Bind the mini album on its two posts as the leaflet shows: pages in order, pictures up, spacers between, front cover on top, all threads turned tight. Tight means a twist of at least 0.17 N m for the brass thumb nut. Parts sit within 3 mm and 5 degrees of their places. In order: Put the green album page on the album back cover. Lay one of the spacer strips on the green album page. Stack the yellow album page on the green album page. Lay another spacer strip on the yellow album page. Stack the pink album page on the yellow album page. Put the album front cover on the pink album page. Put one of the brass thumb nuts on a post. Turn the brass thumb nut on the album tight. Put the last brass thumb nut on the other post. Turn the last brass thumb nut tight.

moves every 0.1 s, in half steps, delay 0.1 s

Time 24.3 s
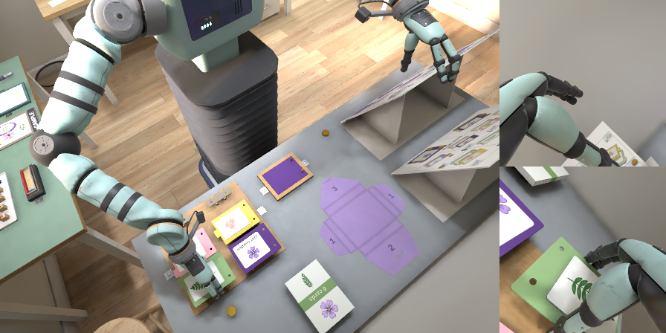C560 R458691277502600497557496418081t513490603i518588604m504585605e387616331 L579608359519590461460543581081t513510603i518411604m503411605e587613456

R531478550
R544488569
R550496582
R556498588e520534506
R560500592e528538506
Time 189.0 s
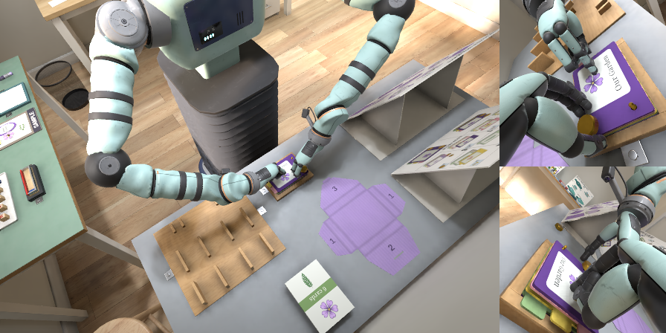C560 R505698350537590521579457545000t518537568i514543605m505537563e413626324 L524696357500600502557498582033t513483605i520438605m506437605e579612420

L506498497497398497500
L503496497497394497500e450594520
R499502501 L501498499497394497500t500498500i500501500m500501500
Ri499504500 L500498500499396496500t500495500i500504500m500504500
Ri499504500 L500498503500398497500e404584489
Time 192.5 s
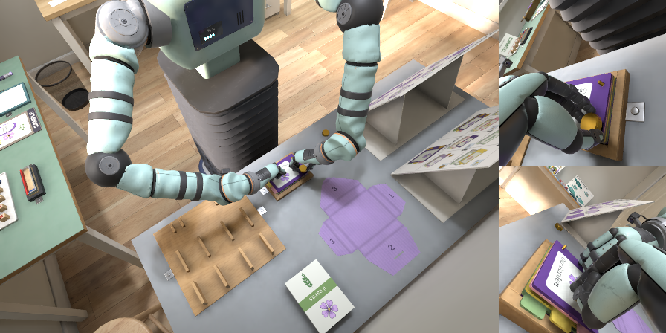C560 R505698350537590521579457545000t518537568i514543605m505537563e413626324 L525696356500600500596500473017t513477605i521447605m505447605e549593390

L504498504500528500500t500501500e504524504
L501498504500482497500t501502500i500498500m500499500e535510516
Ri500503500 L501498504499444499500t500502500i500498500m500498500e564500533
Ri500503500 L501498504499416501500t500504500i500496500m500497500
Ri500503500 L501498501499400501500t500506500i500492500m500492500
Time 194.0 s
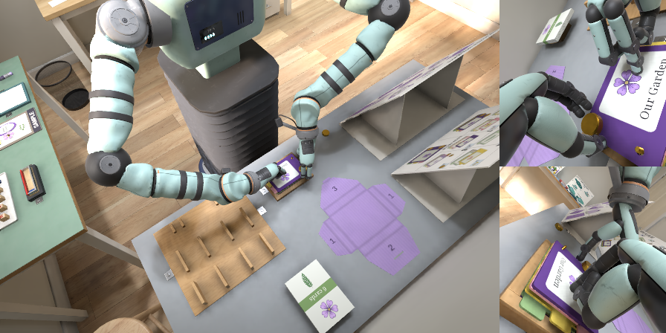C560 R505697350537591521579458545000t518537568i514542605m505537563e413626324 L525696356499600501480499598034t513484605i520437605m505438605e574609412

Ri499504500 L500498503500398497500e451556475
Ri499504500 L500498506500412497500t500495500i500505500m500505500
Ri499504500 L498496504500432497500t500500499i500505500m500505500
L498496504500458497500t500501500i500505500m500505500
L500498506500482497500i500505500m500505500
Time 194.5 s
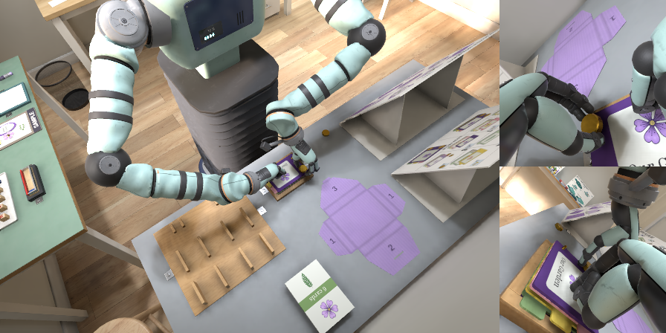C560 R505698350537591521579458545000t518537568i514543605m505537563e413626324 L525696356499600500417499555023t512480604i520444605m505444605e564622407

L501498504i500505500m500505500
Ri500503500 Lt501498500i500501500m500501500
Ri500503500 Lt501493499i499503499m500502499
L498498504500514500500t501489498i499504498m500504498
Ri499503500 L498496504501536501500t501489497i499505498e518484508
Ri499503500 L500496503501560501500t500489498i499507498m499507498
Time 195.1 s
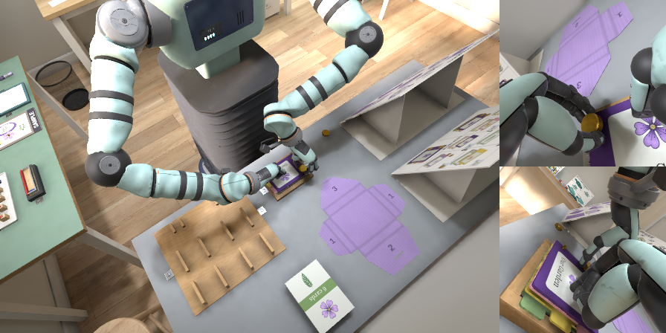C560 R505698350537591521579457545000t518537568i514543605m505537563e413626324 L525696356500600500417500555019t513478604i520447606m506447605e563622406

Ri499503500 L500496503500584500500t500491498i499508498m499507497e545460524
L500496503500598500500t499491498
L498496504501604501500e542442521
L498496504500604503500i499507498
L498496504500604503500e518432499
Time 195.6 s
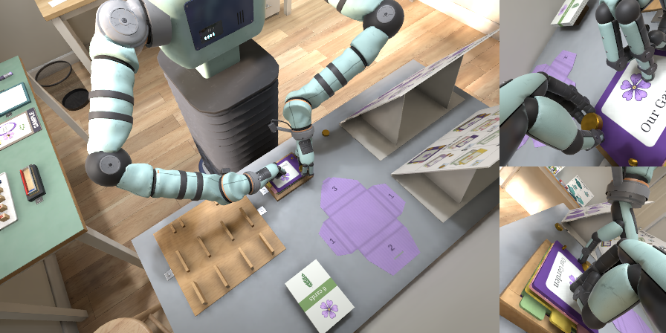C560 R505697350537591521579458545000t518537568i514542605m505537563e413626324 L525696356501600501480500598017t513477604i520447605m505448605e573611412

L500496506501604501500
L501496504501604501500
L501496504501604501500
L501496504501604501500
L501496504501604501500
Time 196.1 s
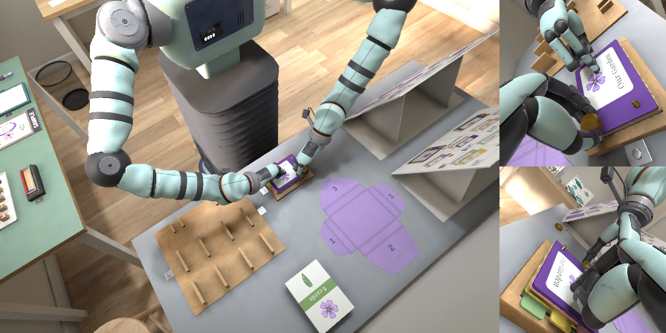C560 R505698350537591521579457545000t518537568i514543605m505537563e413626324 L525696356500600500570500571017t512477604i520448605m505447605e571595406

L504496504501604499500
L503496503501602499500e447524462
L503496503503600500500i499505499e451540472
L504496504503586500500t500496499i500502499m500503499
L503496503501566499500t499500500i500500499m500499500e462530483
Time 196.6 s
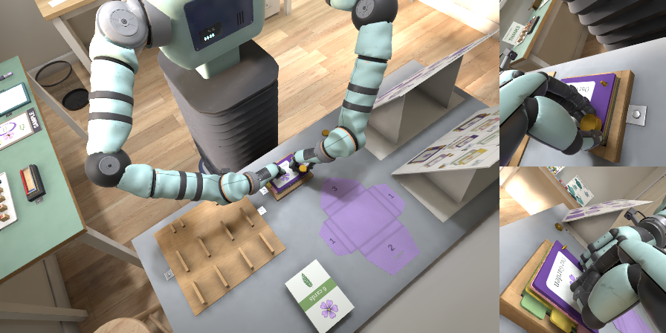C560 R505698350537591521579457545000t518537568i514543605m505537563e413626324 L525696356500600500598500481017t513477604i520448605m505447605e558597395

L503496503500528500500t500501500i500499500
L500496503500482500500t500502500i500498500m500499500
L500498503499442499500t500503500i500498500m500498500
Ri500503500 L500498503499416499500t500504500i500497500m500497500
Ri500503500 L500496503500402500500t500506500i500492500m500493499
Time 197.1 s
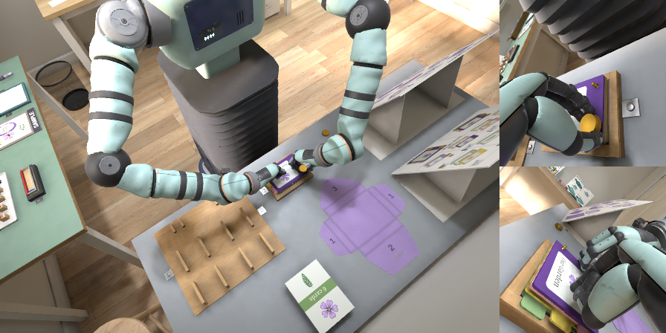C560 R505698350537591521579457545000t518537568i514543605m505537563e413626324 L525696356500600500596500473022t512479604i520446605m505444606e558599396

Ri500503500 L499498501500396500500t500504500m501492499
Ri499503500 L499498501499394501500m501495500
Ri499503500 L499496501499394501500m501499500
Ri499503500 L499496501499394501500
L500496503500394500500
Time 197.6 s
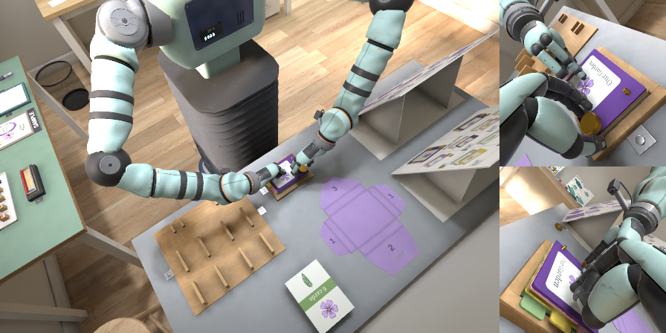C560 R505697350537591521579458545000t518537568i514542605m505537563e413626324 L525696356500600501578499563034t512484604i520438605m505436605e570594405

L503498503500396500500
L501498501499396499500
L500498503499394499500e490554498
L500498503499394499500t500499500
L498498504500396497500t500495500i500505500m500505500e462554478
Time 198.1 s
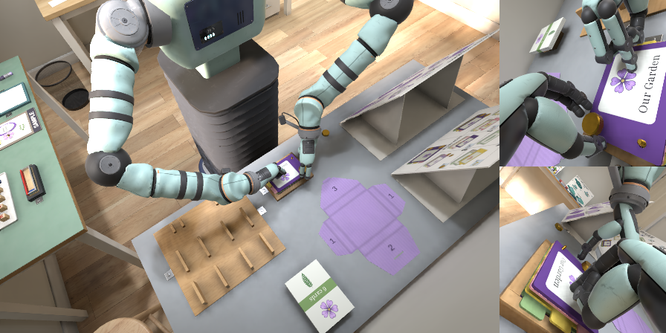C560 R505697350537591521579458545000t518537568i514542605m505537563e413626324 L525696356499600501490499600034t512484604i520438605m506437605e572603408

Ri499504500 L498498504500398497500
Ri499504500 L497498503500412497500t500495500e454536472
Ri499504500 L498498504500432497500t500496500i500505500m500505500
Ri499503500 L500498503500458497500t500498500i500505500m500505500
L500498503499482499500t501501500i500505500m500505500
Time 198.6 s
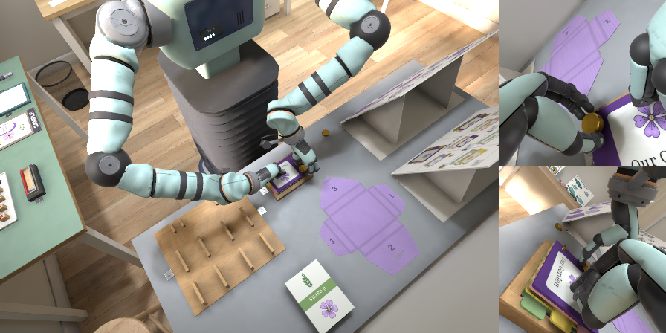C560 R505698350537591521579457545000t518537568i514543605m505537563e413626324 L525696356500600501419499559024t512479605i520443605m506442605e562614402

Li499505500m500505500
Li499500500m500505500
Lt501496499i499501499m500501499
L499496501500512500500t501492499i499503499m499502499
L499496501501532501500t501489498i499505499m499503498
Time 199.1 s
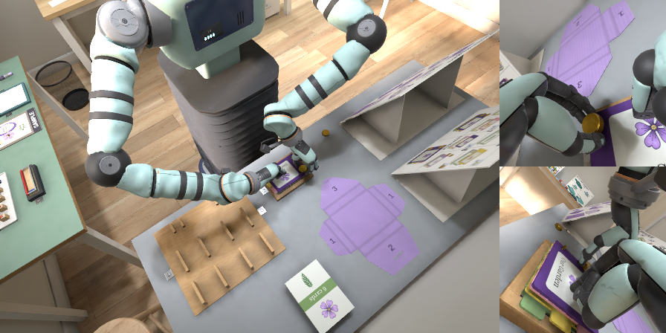C560 R505697350537591521579458545000t518537568i514542605m505537563e413626324 L526696356500600500415500552021t513480604i520447605m506448606e560615401

L499498501501556501500t500492499e529482516
L499498501500578500500
L500496503500590500500e542462527
L500496503499594501500t500491498i500506498m500504498
L500498503500594503500e531452518
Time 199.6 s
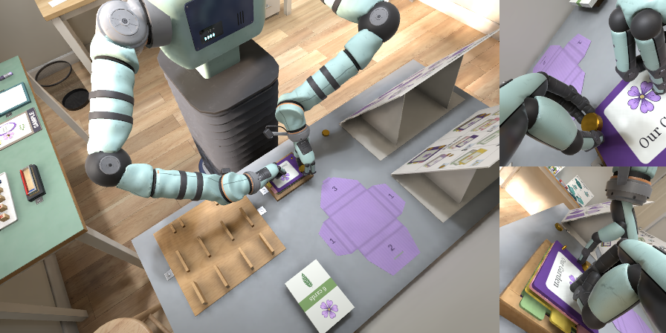C560 R505697350537591521579458545000t518537568i514542605m505537563e413626324 L525696356501600501457500590019t513478605i519447606m505447605e568609406

L500498503501596501500t500489497i499507498m500505498
L500496503501596501500
L500496503500596503500
Ri499504500 L500496503500596503500
L500496503501594501500
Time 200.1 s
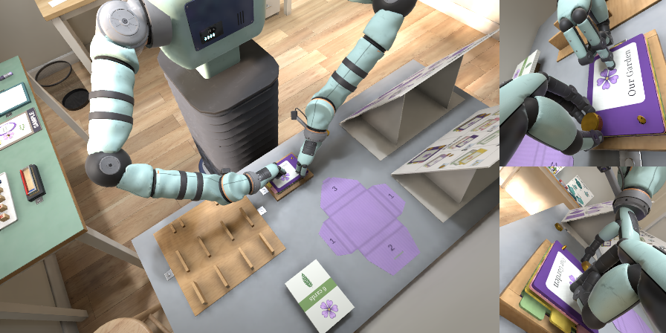C560 R505697350537591521579458545000t518537568i514542605m505537563e413626324 L525696356501600500545500589018t512477604i520447606m505447605e573597408

L500496503501594501500
L500496506501596501500e468506472
L500496506503594500500
L501496504503592500500t500491498
Ri500503500 L501496504501580501500t500496499i500504499m500503499
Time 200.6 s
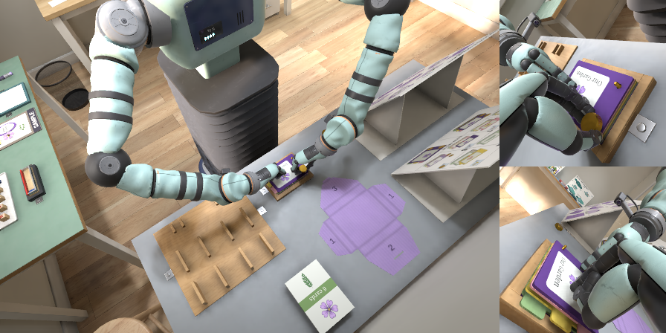C560 R505698350537591521579457545000t518537568i514543605m505537563e413626324 L525696356500600500598500520017t512477604i520446606m505447605e565596400

Ri500503500 L501496504500560500500t501500500i500500499m500501500
Ri500503500 L501496504501524499500t500501500i500499500m500499500
Ri500502500 L500498506501484499500t500502500i500499500m500498500
L500498506500448500500t500502500i500498500m500498500
Ri499502500 L500498506500424500500t500504500i500497500m500497500
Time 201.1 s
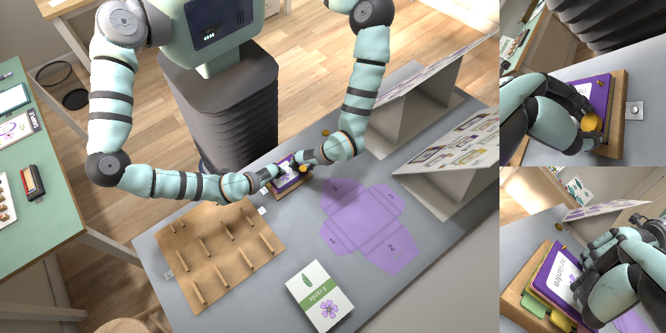C560 R505698350537590521579457545000t518537568i514543605m505537563e413626324 L525696356500600501598500482021t512478604i520445606m505445605e559599396

L500498503500410500500t500505500i500492500m500493500
Ri499503500 L499496501499404501500t500503500i500492499m501493499
L499496501499404501500i500492499m501493499
L499498501500404500500i500497500m501498500
L499498501500404500500i500501500m500501500
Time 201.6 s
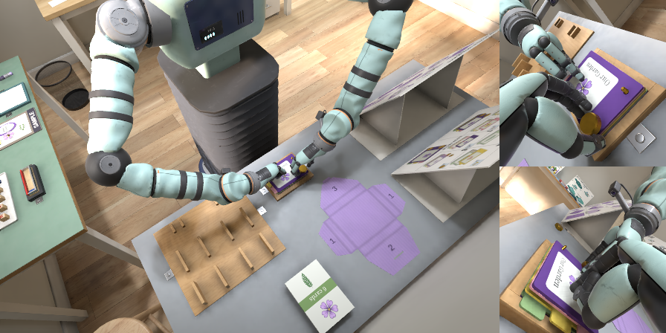C560 R505697350537591521579458545000t518537568i514542605m505537563e413626324 L525696356500600500582500558033t512483604i520437605m505438605e569594404

L499496501500404500500
L500496503500404500500i500503500e510538513
L500498503499404499500
L500498503499404499500e489552497
L500496503499406499500
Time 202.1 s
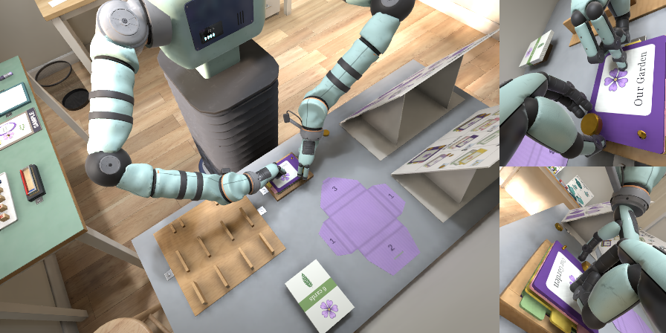C560 R505698350537591521579458545000t518537568i514542605m505537563e413626324 L525696356500600501506499600032t512483604i520439605m505438605e572602408

Ri499504500 L498496504499418499500e472542485
Ri499504500 L498498504499438499500
Ri499504500 L498498504500462500500
Ri499503500 L500498503501484499500
hold
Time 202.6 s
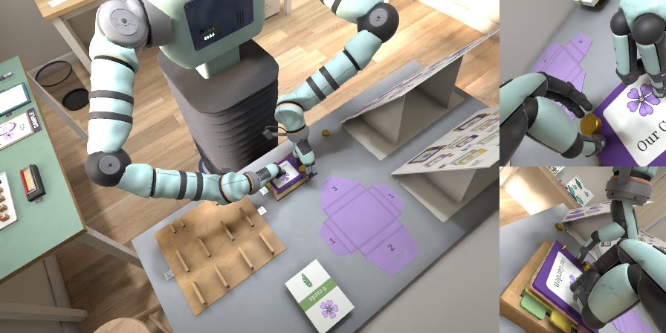C560 R505698350537591521579457545000t518537568i514543605m505537563e413626324 L525696356499600500445499584032t512483604i520439605m505438605e567611405

hold
L501496501497498500500
Lt501498500i500502500m500502500
Lt501495500i500504500m500504500
hold
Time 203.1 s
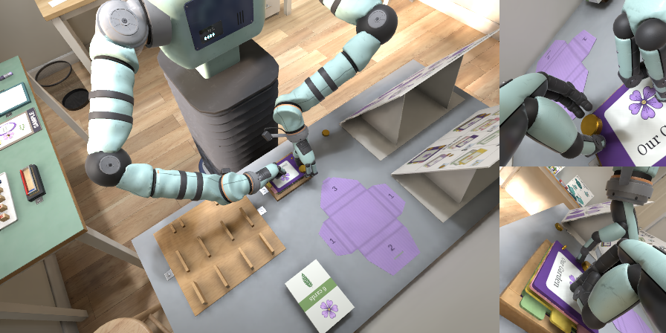C560 R505698350537591521579458545000t518537568i514543605m505537563e413626324 L525696356500600500443500582031t512483604i520439605m505439605e567612405

Lt500496500i500504500m500504500
Lt500501500i500504500m500504500
L501498501i500504500m500504500
Li500504500m500504500
Li500504500m500504500
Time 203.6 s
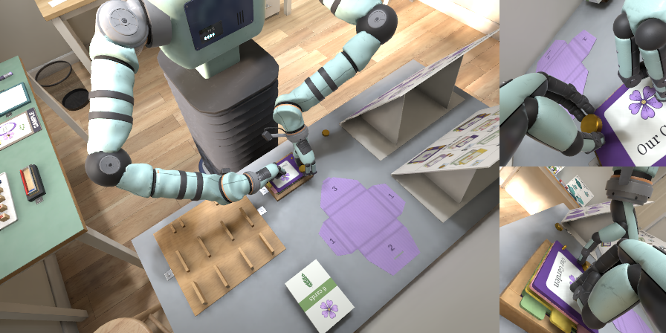C560 R505698350537591521579458545000t518537568i514543605m505537563e413626324 L525696356500600500443500582023t513480604i520445605m505445605e567612405

L500498503i500504500m500504500
Lt500499500i500499500m500499500
Lt501489498i499504499m500504499
Lt502479494i498509497m499508496
L500498503500502500500t502473490i498513495m499512494
L500498503500514500500t502475491
L500496503500528500500t502475491i498514495m500513495
L500496503500538500500m500512495e514478506
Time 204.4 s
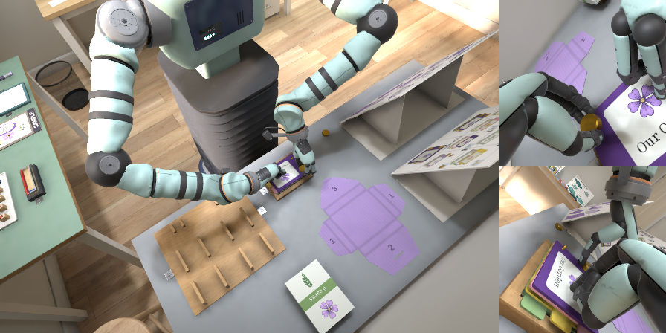C560 R505698350537591521579458545000t518537568i514543605m505537563e413626324 L525696356500600500446500584017t513477604i520448605m504448604e567611406

L499496501500544500500t502479493i498513496m500510496
L497496503500548500500t501483495i499511497m500508497
L498496504500548500500t500483495i499511496
L497498503501548501500t500481494i498512496m500509496e511470503
L498498504501548501500t500479493i497513495m500510495
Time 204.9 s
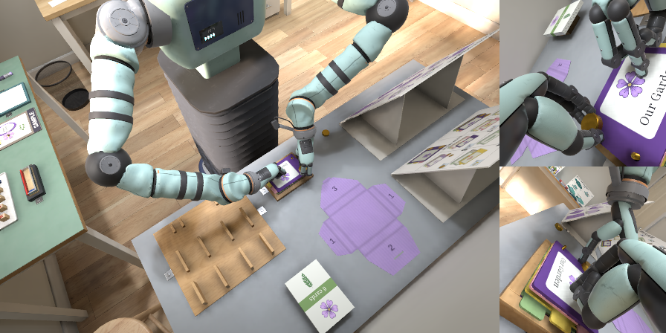C560 R505698350537591521579458545000t518537568i514542605m505537563e413626324 L525696356501600500485500599017t514477604i520448606m505448605e572606408

Ri499504500 L497496506500548500500t501476491i497514494m499511494
L497498506500546500500t501479493i498513495m500510495
L498498504501542501500t501477492i498514495m500512495
L500496506501534501500t501476491i498515495m500512495
L498496507500520500500
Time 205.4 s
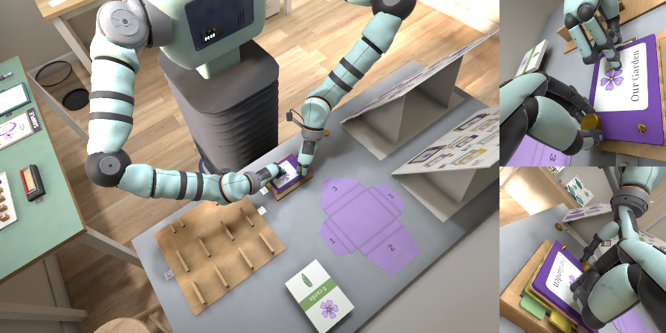C560 R505698350537591521579458545000t518537568i514542605m505537563e413626324 L525696356500600500528500596016t513477604i519448605m505448605e573599409

L497498506i498516494m499513494
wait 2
Lt500488496i499508497m500507497
Lt501500500i500500501m500501500
Lt500501500i500499500m500499500
Lt500501500i500498500m500499500
Lt500502499i500498499m500498499
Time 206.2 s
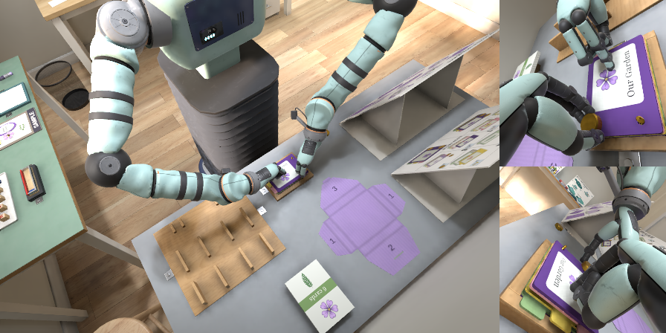C560 R505698350537591521579458545000t518537568i514543605m505537563e413626324 L525696356501600500537500593020t514478604i519445606m505446606e573598409

Lt500503500i500498500m500498500
Lt499506500i500493499m500493499
Lt499504500i500493499m501492499
Lt499502500i501493499m501493499
Li501498500m501498500
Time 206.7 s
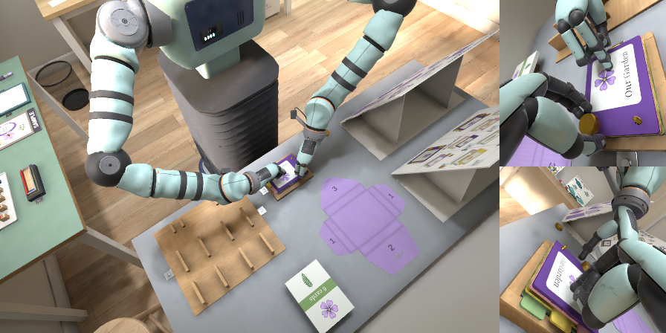C560 R505698350537591521579458545000t518537568i514543605m505537563e413626324 L524696357500600500537500593032t513483604i519438605m505438605e573598409

Ri500504500 L500498500500490500500i501501500m500501500e496498496
Ri500504500 L500496500500472500500e496504496
Ri500504500 L500496500500450500500
Ri499504500 L500498500500430500500
Ri499503500 L503498500500418500500e486544497
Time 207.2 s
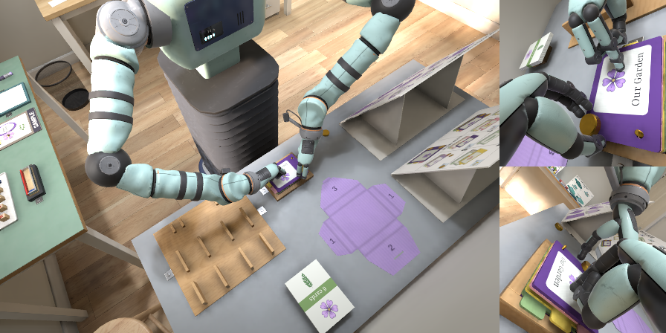C560 R505698350537591521579458545000t518537568i514543605m505537563e413626324 L525696356500600500509500600032t512483604i520438605m505438605e573600408

Ri499503500 L501496501499416499500
L500496500499424499500e472540485
L500498500499440499500
L500498500499462499500
hold
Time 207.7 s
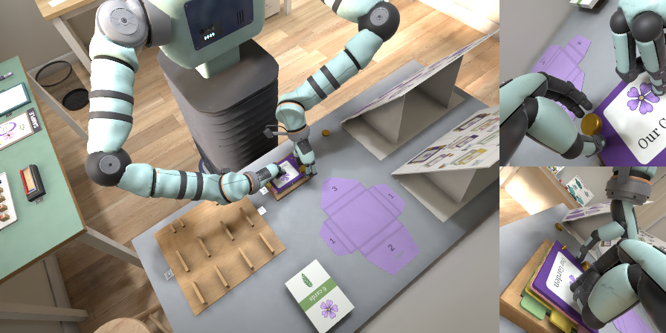C560 R505698350537591521579457545000t518537568i514543605m505537563e413626324 L525696356500600500446500584032t512483604i520438605m505438605e568611406

hold
hold
hold
L501498501500498500500t500498500i500502500m500502500
Lt500496500i500504500m500504500
hold
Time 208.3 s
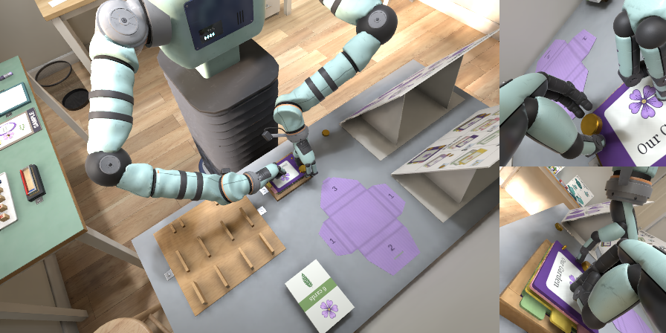C560 R505698350537591521579458545000t518537568i514543605m505537563e413626324 L525696356500600500443500582031t512482604i520439605m505439605e567612406

Lt500497500i500504500m500504500
Lt500500501i500504500m500504500
Lt500502500i500504500m500504500
Lt500502500i500504500m500504500
Li500504500m500504500
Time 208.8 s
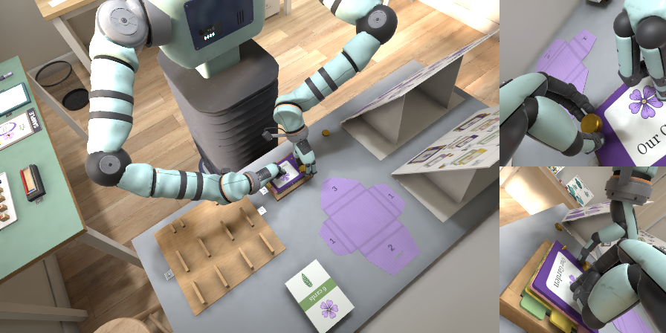C560 R505698350537591521579458545000t518537568i514543605m505537563e413626324 L525696356500600500443500582023t512481604i520445605m505445605e567612406

Li500504500m500504500
Li500504500m500499500
Lt500496500i499501500m500501500
Ri500503500 Lt501488498i499504499m500504498
Ri500503500 Lt502479494i498508496m499509496
Ri500503500
L499496501500504500500i498510496m499510496
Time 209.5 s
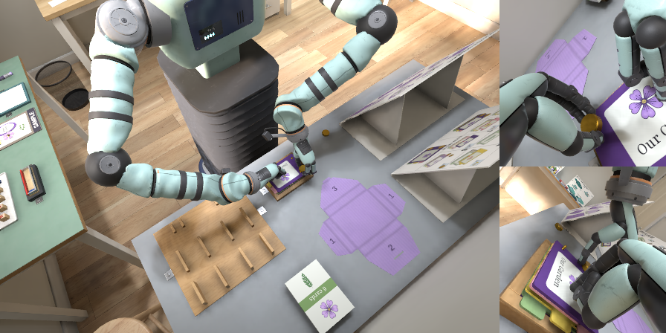C560 R505698350537591521579458545000t518537568i514543605m505537563e413626324 L525696356500600500443500582017t513478604i520448605m505448605e567612406

Ri499503500 L499496501500514500500t501482495
Ri499503500 L500496503500526500500i498511497m500510496
Ri499503500 L500496503500538500500e515478505
L500496503500546500500
L497496503500548500500t499483495m501508497
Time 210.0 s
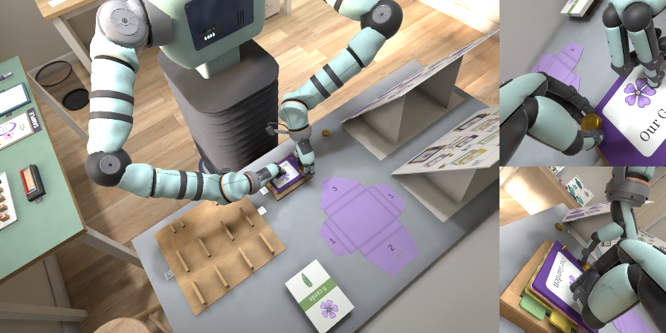C560 R505698350537591521579458545000t518537568i514542605m505537563e413626324 L525696356500600500463500593017t514478604i519448605m504449604e569610407

L497496503500548500500t499480493i499513495m501509496
L496496504500548500500t499478492i499514495m500510496e510472504
L496496504501548501500t499475491i498515495m499512495
Ri499504500 L496496504501548501500
Ri499504500 L497496506500548500500
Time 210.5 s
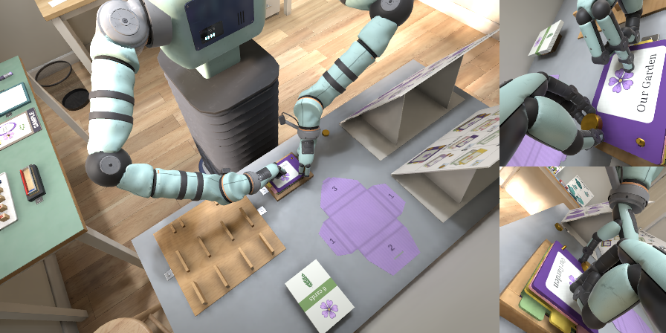C560 R505697350537591521579458545000t518537568i514542605m505537563e413626324 L525696356501600500507500600016t514477604i520448606m504449605e573603409

Ri499504500 L497498506500542500500i498515494m501512494e499478496
L497498506501534501500
Ri499504500 L497498506501520501500
hold
hold
